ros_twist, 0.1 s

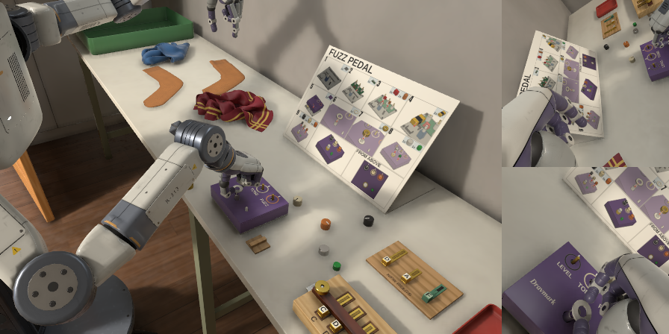R 583 -102 68, 2 2 -100, 79 61 3, 10, tips 17 28 107, 18 63 109, 6 44 65, -10 42 57, -21 41 52. L 583 270 323, 0 0 -100, -70 71 0, 38, tips 15 -11 124, 15 -83 126, 7 -44 74, -10 -40 66, -21 -39 60. Base. Camera 521 -760 627, 11 80 -60, 99 -12 1

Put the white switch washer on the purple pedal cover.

right_twist: {linear: {x: 0.004, y: -0.004, z: -0.019}, angular: {x: 0.00, y: 0.00, z: 0.00}}
right_gripper: {position: 0.000}
right_thumb: {thumb_x: 0.000, thumb_y: 0.000, thumb_z: 0.000}
right_index: {index_x: 0.000, index_y: 0.000, index_z: 0.000}
right_middle: {middle_x: 0.000, middle_y: 0.000, middle_z: 0.000}
right_ring: {ring_x: 0.000, ring_y: 0.000, ring_z: 0.000}
right_little: {little_x: 0.000, little_y: 0.000, little_z: 0.000}
left_twist: {linear: {x: 0.000, y: 0.000, z: 0.000}, angular: {x: 0.00, y: 0.00, z: 0.00}}
left_gripper: {position: 0.038}
left_thumb: {thumb_x: 0.000, thumb_y: 0.000, thumb_z: 0.000}
left_index: {index_x: 0.000, index_y: 0.000, index_z: 0.000}
left_middle: {middle_x: 0.000, middle_y: 0.000, middle_z: 0.000}
left_ring: {ring_x: 0.000, ring_y: 0.000, ring_z: 0.000}
left_little: {little_x: 0.000, little_y: 0.000, little_z: 0.000}
cmd_vel: {linear: {x: 0.000, y: 0.000}, angular: {z: 0.00}}
